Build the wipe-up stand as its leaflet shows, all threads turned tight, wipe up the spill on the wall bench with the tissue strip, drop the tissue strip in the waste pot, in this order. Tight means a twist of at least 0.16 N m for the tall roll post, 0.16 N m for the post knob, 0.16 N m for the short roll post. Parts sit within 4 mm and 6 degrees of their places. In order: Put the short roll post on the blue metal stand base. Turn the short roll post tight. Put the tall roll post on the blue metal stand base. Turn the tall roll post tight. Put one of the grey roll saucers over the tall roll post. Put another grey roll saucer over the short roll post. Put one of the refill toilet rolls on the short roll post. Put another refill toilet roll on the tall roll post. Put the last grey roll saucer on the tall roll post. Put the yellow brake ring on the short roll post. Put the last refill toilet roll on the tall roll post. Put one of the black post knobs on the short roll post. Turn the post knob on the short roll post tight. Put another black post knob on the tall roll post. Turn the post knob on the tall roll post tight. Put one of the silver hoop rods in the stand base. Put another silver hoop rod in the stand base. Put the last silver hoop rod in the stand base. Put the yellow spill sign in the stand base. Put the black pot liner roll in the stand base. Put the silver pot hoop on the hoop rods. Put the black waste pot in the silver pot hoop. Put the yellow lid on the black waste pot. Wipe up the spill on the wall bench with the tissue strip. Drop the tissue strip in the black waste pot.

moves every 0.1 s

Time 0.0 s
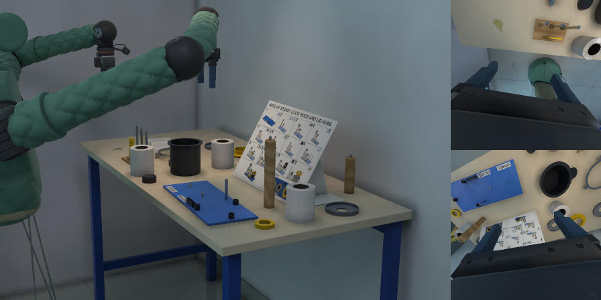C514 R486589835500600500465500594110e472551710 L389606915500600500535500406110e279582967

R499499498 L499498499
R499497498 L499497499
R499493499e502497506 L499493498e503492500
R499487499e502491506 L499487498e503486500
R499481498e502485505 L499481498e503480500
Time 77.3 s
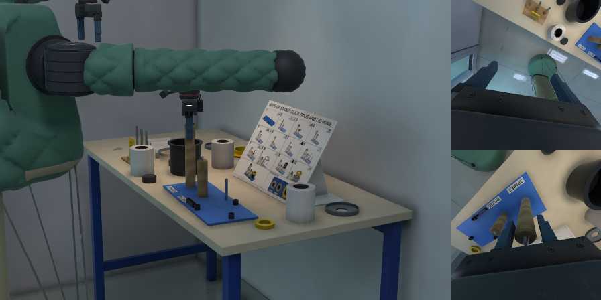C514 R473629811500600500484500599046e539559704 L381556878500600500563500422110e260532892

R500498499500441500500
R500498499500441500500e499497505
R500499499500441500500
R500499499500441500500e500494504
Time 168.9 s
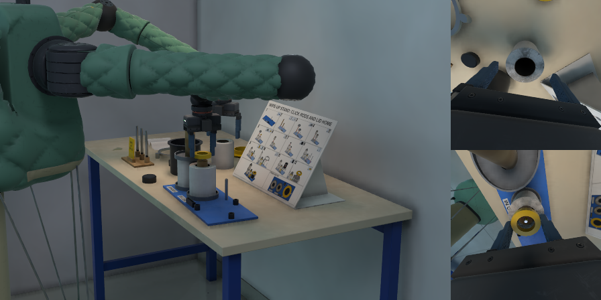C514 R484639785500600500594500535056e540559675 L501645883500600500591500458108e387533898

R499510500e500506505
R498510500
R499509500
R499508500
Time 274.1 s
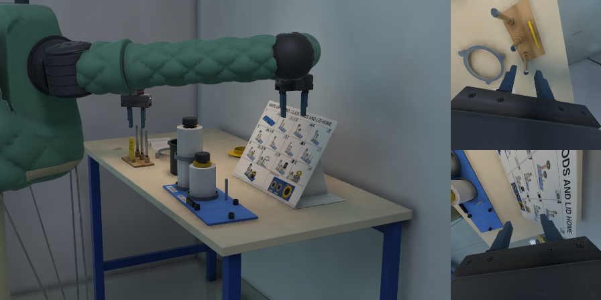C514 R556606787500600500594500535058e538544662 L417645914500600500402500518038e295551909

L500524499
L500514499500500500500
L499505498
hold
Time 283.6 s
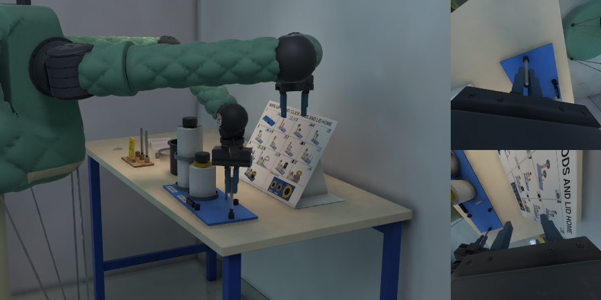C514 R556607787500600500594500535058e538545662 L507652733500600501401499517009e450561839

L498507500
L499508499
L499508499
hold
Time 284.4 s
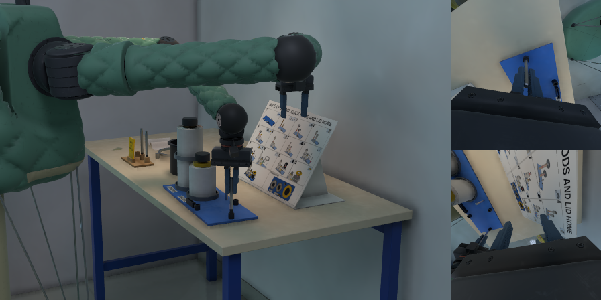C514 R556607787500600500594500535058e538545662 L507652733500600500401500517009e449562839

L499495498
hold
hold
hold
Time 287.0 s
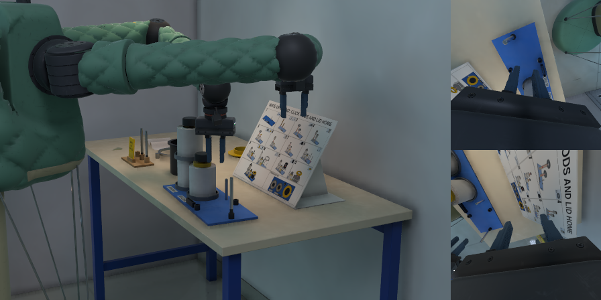C514 R556607787500600500594500535058e538544662 L493632747500600500401500517030e440548854

L459497542e468498542
L458498542e466497541
L459498541500500501500
L459498542
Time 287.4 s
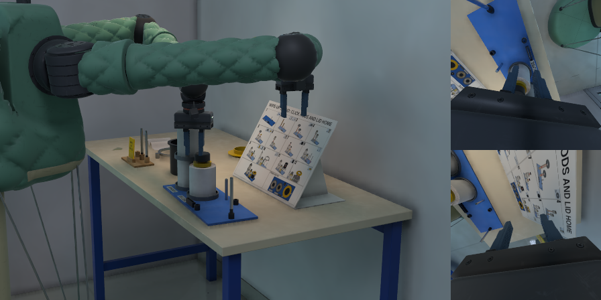C514 R556606787500600500594500535058e538544662 L477631764500600500401500517030e426545872

L459500543
L461499543500500501504e457499536
L462499544e454497535
L463499545500500500504e450498534
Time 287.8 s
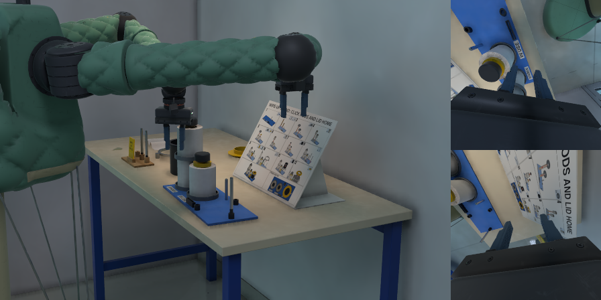C514 R556607787500600500594500535058e538545662 L461631782500600500401500517035e407544888

L464498547
L466498548
L468499549
L470499550e441499524
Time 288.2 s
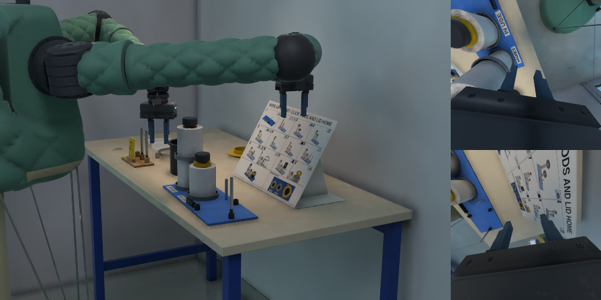C514 R556606787500600500594500535058e538545662 L447631802501600499401501517035e382543901

L473499551
L475498553
L478498554
L479498554e442500511
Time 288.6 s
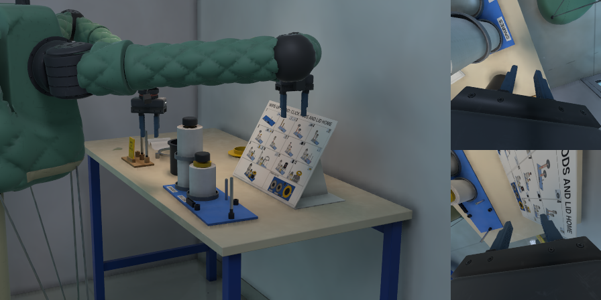C514 R556607787500600500594500535058e538545661 L438631824500600499401501517035e355543910

L481499555
L483499555
L485499556
L487498557e454503501
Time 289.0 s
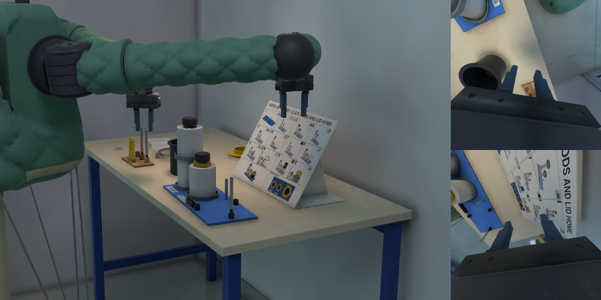C514 R556607787500600500594500535058e538545662 L431631847500600499401500517035e330544913

L489498556e462501499
L490498558e465503498
L490499557e471504497
L490499556
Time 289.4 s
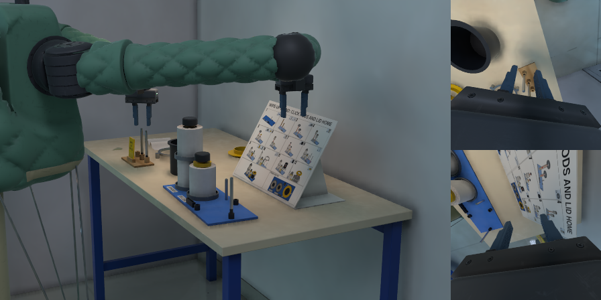C514 R556607787500600500594500535058e538545662 L427631871500600499401500517035e313544912

L491498556501500500500
L491499556
L492502551e490502498
L493504545
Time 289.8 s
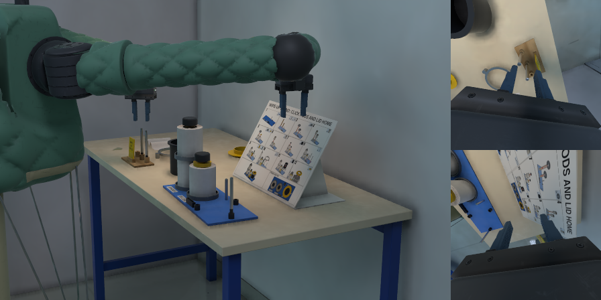C514 R556607788500600500594500535058e538545662 L424632893500600500402500517035e302546910

L494508533
L496511523
L498511512
L499507507
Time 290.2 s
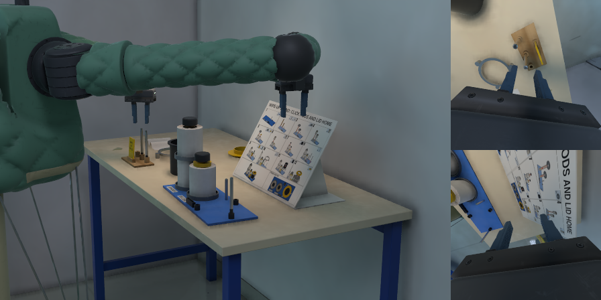C514 R556606788500600500594500535058e538545662 L422636903500600500401500517035e300548910

L499502502
hold
hold
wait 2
L501498498
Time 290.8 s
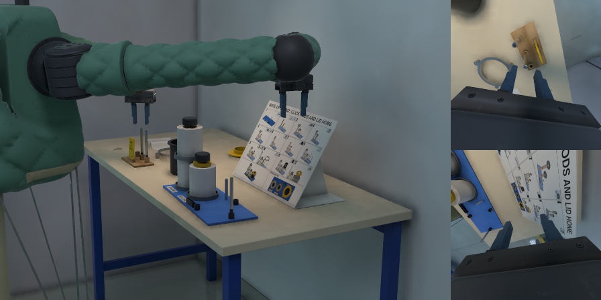C514 R556606788500600500594500535058e538545662 L422637903500600500401500517035e299548910

L501498497
hold
hold
hold
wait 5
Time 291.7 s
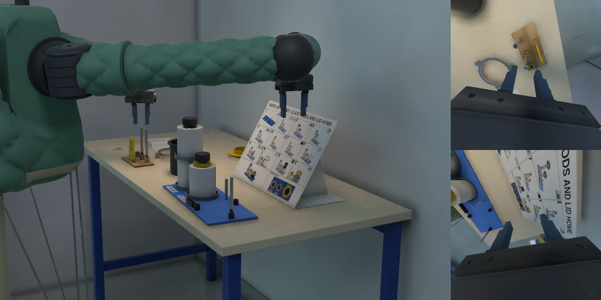C514 R556606788500600500594500535058e538545662 L422637903500600500401500517035e300548910

L500512499
L500525499
L499532499e517509504
L499528499e517508503
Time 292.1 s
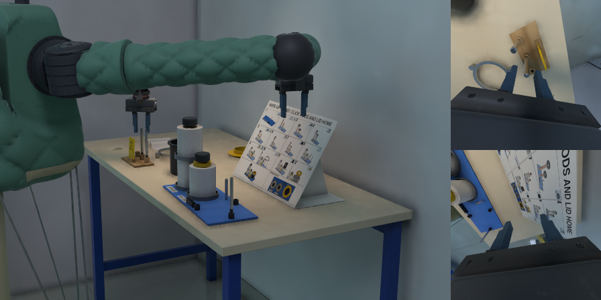C514 R556606788500600500594500535058e538545662 L423647903500600500401500517035e302551910

L499522498e513505503
L499515498
L500503499
hold
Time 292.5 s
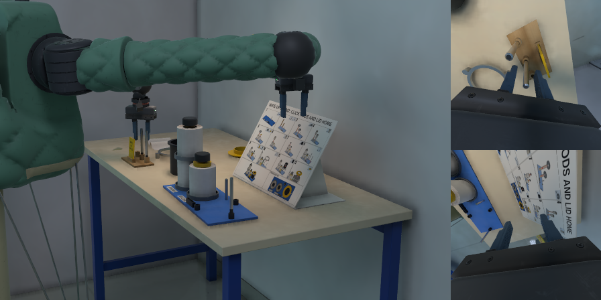C514 R556607787500600500594500535058e538544662 L422653903500600500401500517035e304552911

hold
L500498499500500500465
hold
hold
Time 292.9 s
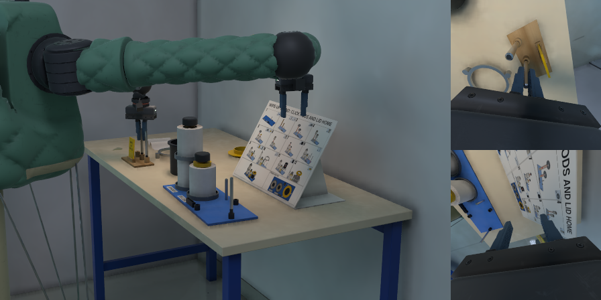C514 R556606788500600500594500535058e538544662 L422653903500600500401500517009e304553911

hold
hold
hold
L500486499
L500473499
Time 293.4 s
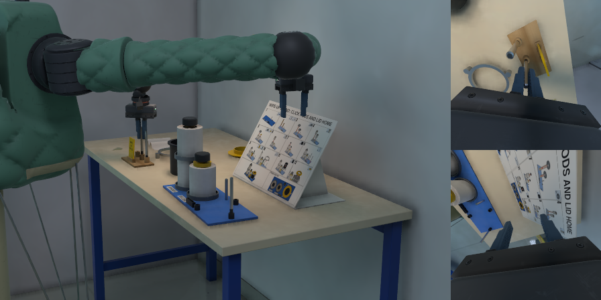C514 R556607788500600500594500535058e538544662 L423650903500600500401500517009e303552911

L500459499
L499450499
L500442498
L502441497
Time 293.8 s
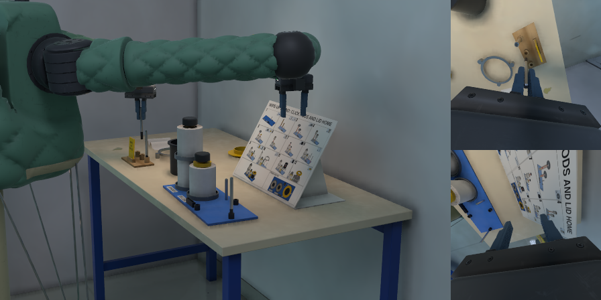C514 R556606787500600500594500535058e538544662 L423629902500600500401500517009e299548910

L510444491e513483501
L519451484e524482503
L531465475e541482505
L540478468
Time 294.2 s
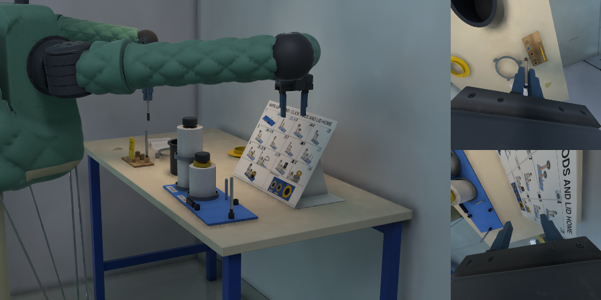C514 R556606787500600500594500535058e538545662 L432612895500600500401500517009e305541910

L545493464
L545501463e561494504
L545504464e561496502
L545505463e564497499
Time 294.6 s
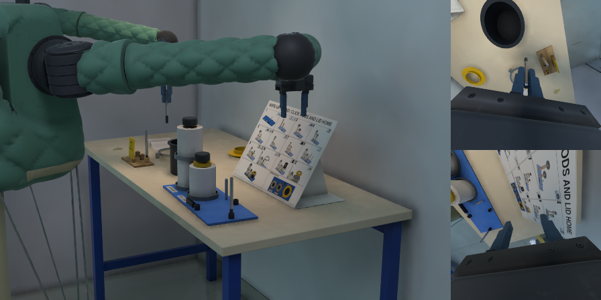C514 R556607788500600500594500535058e538545662 L451613881500600500401500517009e327537912

L545507462e563500497
L542508462e562502494
L542507461e561503492
L539507460e560502489
